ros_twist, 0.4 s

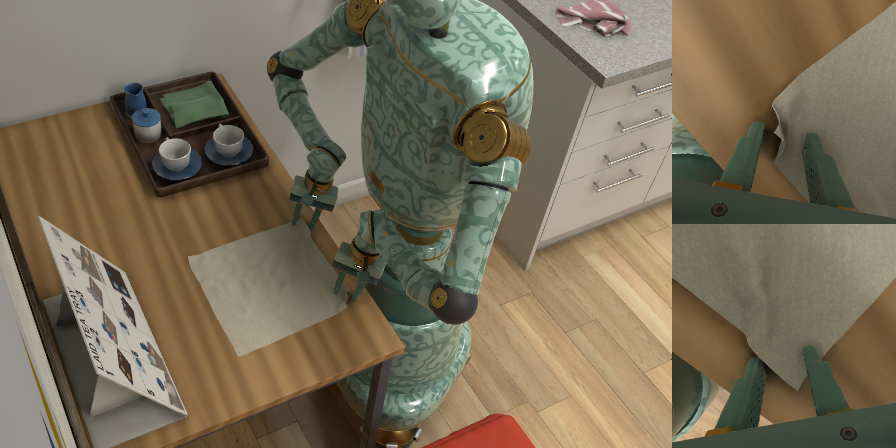R 268 -125 779, 25 0 -97, 81 -55 21, 35. L 275 117 779, 27 0 -96, 68 -71 19, 35. Base. Camera 940 1129 2301, -36 -58 -73, -88 46 6

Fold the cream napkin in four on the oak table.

right_twist: {linear: {x: -0.004, y: 0.001, z: 0.041}, angular: {x: 0.00, y: 0.00, z: 0.00}}
right_gripper: {position: 0.035}
left_twist: {linear: {x: -0.003, y: -0.001, z: 0.041}, angular: {x: 0.00, y: 0.00, z: 0.00}}
left_gripper: {position: 0.035}
cmd_vel: {linear: {x: 0.000, y: 0.000}, angular: {z: 0.000}}
